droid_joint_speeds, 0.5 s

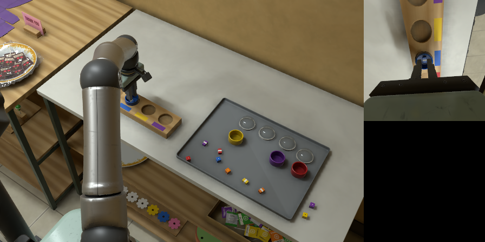R joints -37 50 -7 75 6 56 -58, 569 348 61, 0 0 -100, -100 4 0, 14. Torso joints 488. Base. Camera -213 -367 1181, 54 34 -77, 55 -84 1

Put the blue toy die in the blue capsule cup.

[0.16, -0.31, -0.10, 0.52, 0.07, -0.20, -0.06, 0.87, -0.001, 0.000, 0.000, 0.000]
